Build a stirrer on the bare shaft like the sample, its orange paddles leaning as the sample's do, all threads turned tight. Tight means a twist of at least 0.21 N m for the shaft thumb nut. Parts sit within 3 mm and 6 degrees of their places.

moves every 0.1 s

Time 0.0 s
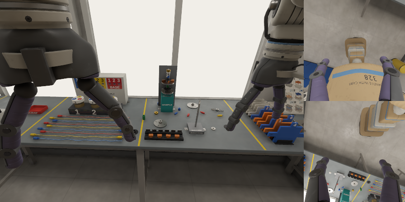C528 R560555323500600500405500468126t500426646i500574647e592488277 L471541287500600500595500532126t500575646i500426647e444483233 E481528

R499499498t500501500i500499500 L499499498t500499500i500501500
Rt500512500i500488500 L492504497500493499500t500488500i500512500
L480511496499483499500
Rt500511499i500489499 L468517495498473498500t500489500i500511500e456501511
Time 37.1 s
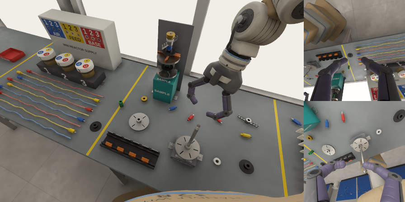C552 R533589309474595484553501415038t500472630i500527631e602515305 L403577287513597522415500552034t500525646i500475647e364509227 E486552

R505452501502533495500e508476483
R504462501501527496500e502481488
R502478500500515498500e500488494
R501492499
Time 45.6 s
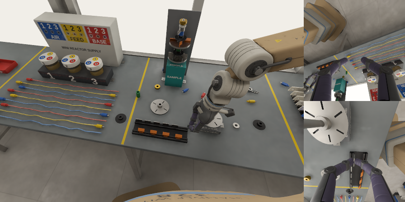C552 R536628316481598504482500402000t500492646i500507647e597535313 L403577287514597522415500552034t500525646i500475647e364509227 E486552

R544482474e543490473
R550482475499499500500e550494463
R549484483e548499458
R544489494499499500500e540505459
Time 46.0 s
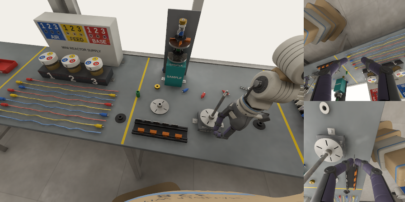C552 R555621307481598503483500401000t500492646i500507647e617532298 L403577287514597522415500552034t500525646i500475647e364509227 E486552

R534493509500499500500e526504470
R524499526500498499500
R515504537
R506506539
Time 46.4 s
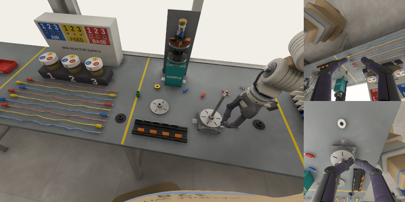C552 R566621318481598502485500401000t500492646i500507647e623534291 L403577288513597522414500552034t500525646i500475647e364509227 E486552

R501504530
R500502516
R500499504501500500500
hold
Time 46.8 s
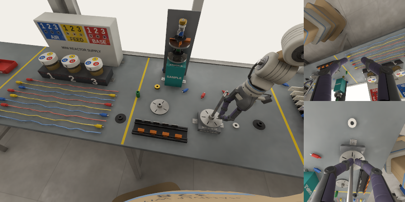C552 R566622324481598503485500401000t500492646i500507647e621534294 L403577287513597522415500552034t500525646i500475647e364509227 E486552

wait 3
R500499499
hold
R499499498
hold
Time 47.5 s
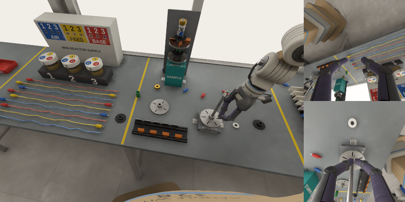C552 R566622324481598503485500401000t500492646i500507647e621534294 L403577287513597522415500552034t500525646i500475647e364509227 E486552

hold
R500499499
hold
R500500500
R501501503501499499500
R501502504
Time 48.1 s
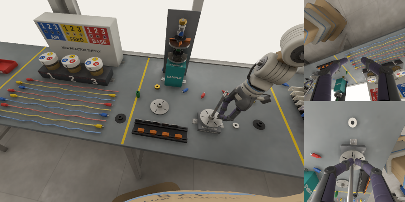C552 R566623325481598503486501401000t500492646i500507647e620534295 L403577287513597522414500552034t500525646i500475647e364509227 E486552

R501501502501499499500
R501501500
hold
R500499499
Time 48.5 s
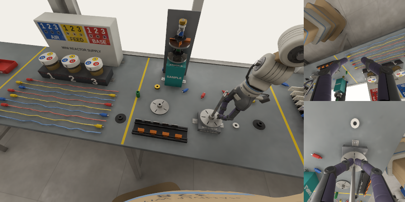C552 R566624326482598504487501401000t500492646i500507647e620534295 L403577287513597522414500552034t500525646i500475647e364509227 E486552

hold
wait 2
R500501499
R501504499
R501508499
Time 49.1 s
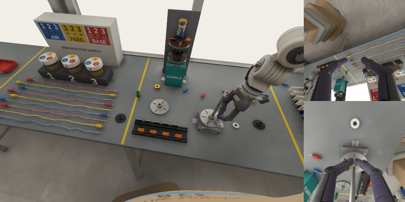C552 R566625326482598504487501401000t500492646i500507647e620535296 L403577287513597522414500552034t500525646i500475647e364509227 E486552

R500510499
hold
R500501499
hold
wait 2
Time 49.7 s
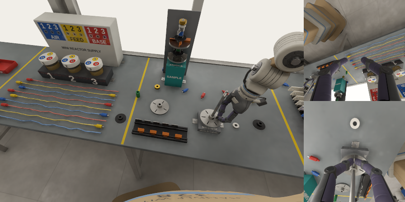C552 R566628326482598504487502401000t500492646i500507647e619536296 L403577287513597522415500552034t500525646i500475647e364509227 E486552

Rt500503499i500496499
Rt500501500i500499500
Rt500498500i500502500
Rt500495500i500504500
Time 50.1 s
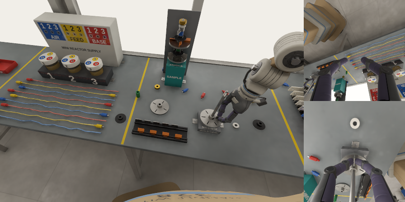C552 R566628326482598504487502401001t500490646i500508647e619536296 L403577287513597522414500552034t500525646i500475647e364509227 E486552

Rt500492500i500508499
hold
Rt500497500
hold
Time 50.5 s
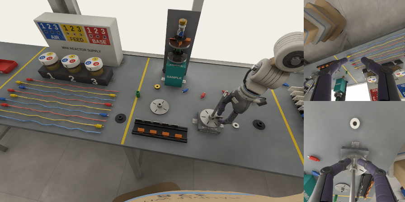C552 R566628326482598504487502401015t500484646i500515646e619536296 L403577287513597522414500552034t500525646i500475647e364509227 E486552

R502492499
R505479498
R508472493
R509476485
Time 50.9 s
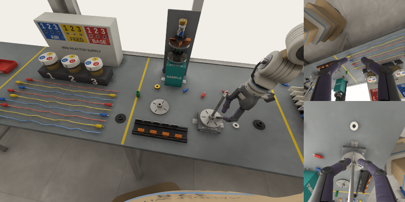C552 R569620324482598504487502401015t500484646i500516646e622534293 L403577287513597522415500552034t500525646i500475647e364509227 E486552

R503487474
R492499461499501500500e506500492
R476507458e494497508
R460511463499501500500
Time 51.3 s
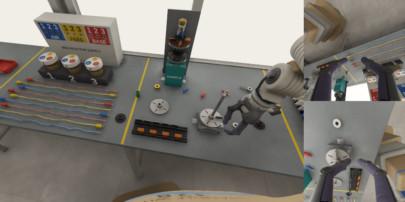C552 R563620310482598504486502401015t500484646i500516646e624533290 L403577288513597522414500552034t500525646i500475647e364509227 E486552

R449509477
R442506492499501501500
R441502508
R443500520499501501500
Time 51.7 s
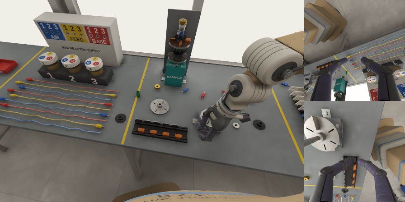C552 R539623309482598503484501401015t500484646i500516646e603531309 L403577287513597522414500552034t500525646i500475647e364509227 E486552

R448501527500502501500e447496525
R457505529
R470513525500501501500
R482522517
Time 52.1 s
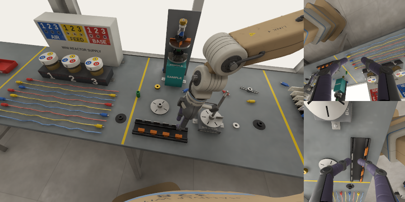C552 R523627320482598503482499402015t500484646i500516646e584532317 L403577287513597522414500552034t500525646i500475647e365509227 E486552

R494524508
R499521502
R502514500
hold
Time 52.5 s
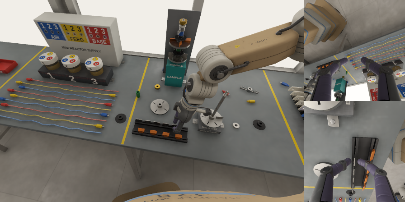C552 R521635321482598503483499402015t500484646i500516646e581539318 L403577287513597522415500552034t500525646i500475647e364509227 E486552

R501500500
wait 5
R502499500
hold
hold
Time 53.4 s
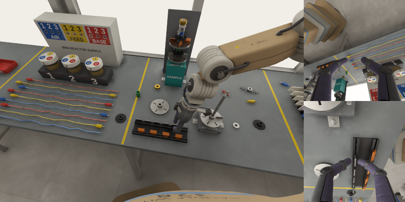C552 R522635321481598503482500402015t500484646i500516646e581539318 L403577287513597522414500552034t500525646i500475647e364509227 E486552

hold
Rt500505500i500496500
hold
Rt500505500i500496500
Rt500505500i500495500
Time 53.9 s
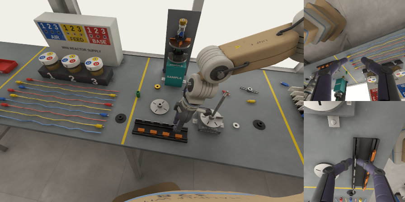C552 R522635321481598503482500402006t500489646i500512646e582539318 L403577287513597522414500552034t500525646i500475647e364509227 E486552

Rt500505500
Rt500505500i500495500
R501498499t500504500i500495500
Rt500502499i500497499
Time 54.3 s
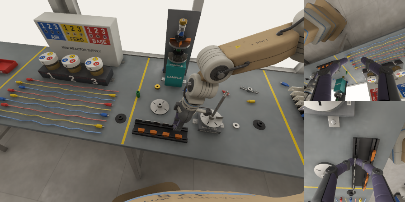C552 R522635321482598503482500402000t500493647i500509647e582539318 L403577287513597522414500552034t500525646i500475647e364509227 E486552

R501499499t500505497i500492496
hold
R501494499t500507497i500491496
R501485499
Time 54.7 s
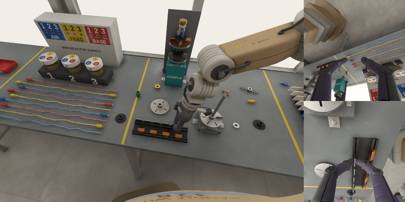C552 R522634321482598503482500402000t500494646i500508646e582538318 L403577287513597522414500552034t500525646i500475647e364509227 E486552

R505480497500504500500
R511481492500512500500t500506498
R523483486500521500500
R535482480500530500500e527488490
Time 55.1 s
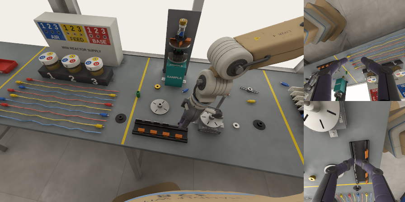C552 R527627319482598506467500406000t500494646i500509646e587534317 L403577287514597522415500552034t500525646i500475647e365509227 E486552

R544481479500534500500e533486486
R550482481500535500500e540488481
R552487490500534500500e541493477
R550493502499533500500
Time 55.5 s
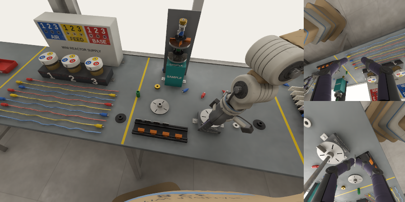C552 R548620312487598515422500437000t500494646i500509647e603529309 L403577287514597522415500552034t500525646i500475647e364509227 E486552

R543499513499529499500
R532504520500524499500
R521505518500517499500
R509503509
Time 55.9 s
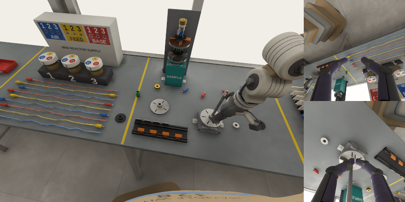C552 R560622320493598517407500463000t500494646i500509647e613531301 L403577287513597522414500552034t500525646i500475647e364509227 E486552

R502500502500502500500
hold
hold
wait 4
R499499499
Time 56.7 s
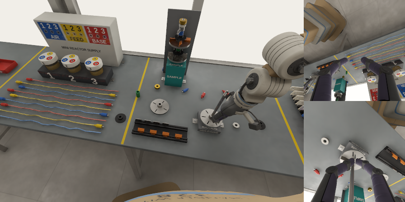C552 R560622320493598517407500463000t500494646i500509647e613532301 L403577287513597522414500552034t500525646i500475647e364509227 E486552

hold
hold
hold
R503500499500499500500
